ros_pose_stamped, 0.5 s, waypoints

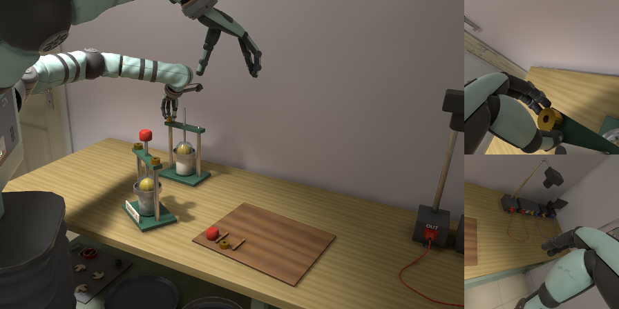R 510 -108 558, 0 0 -100, 100 0 0, 81, tips 13 -10 103, 18 89 104, 3 90 105. L 440 638 225, 0 -1 -100, 44 -90 1, 31, tips 12 -18 104, 20 -61 106, 5 -61 105. Base. Camera 368 -883 723, 18 90 -39, 98 -18 4
right_pose: {position: {x: 0.5097, y: -0.1081, z: 0.5580}, orientation: {x: 0.707, y: 0.707, z: 0.000, w: 0.001}}
right_gripper: {position: 0.0806}
right_thumb: {thumb_x: 0.0126, thumb_y: -0.0103, thumb_z: 0.1033}
right_index: {index_x: 0.0178, index_y: 0.0890, index_z: 0.1043}
right_middle: {middle_x: 0.0034, middle_y: 0.0896, middle_z: 0.1053}
left_pose: {position: {x: 0.4401, y: 0.6383, z: 0.2247}, orientation: {x: 0.974, y: 0.225, z: 0.001, w: 0.005}}
left_gripper: {position: 0.0309}
left_thumb: {thumb_x: 0.0123, thumb_y: -0.0177, thumb_z: 0.1043}
left_index: {index_x: 0.0203, index_y: -0.0612, index_z: 0.1055}
left_middle: {middle_x: 0.0055, middle_y: -0.0611, middle_z: 0.1050}
base: {forward: 0.0000, left: 0.0000, turn_left: 0.000}

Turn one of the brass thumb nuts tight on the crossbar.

right_pose: {position: {x: 0.5087, y: -0.1077, z: 0.5583}, orientation: {x: 0.707, y: 0.707, z: 0.000, w: 0.002}}
left_pose: {position: {x: 0.4403, y: 0.6391, z: 0.2248}, orientation: {x: 0.976, y: 0.216, z: -0.001, w: 0.001}}
left_gripper: {position: 0.0212}
left_thumb: {thumb_x: 0.0123, thumb_y: -0.0227, thumb_z: 0.1043}
left_index: {index_x: 0.0203, index_y: -0.0552, index_z: 0.1055}
left_middle: {middle_x: 0.0055, middle_y: -0.0562, middle_z: 0.1050}
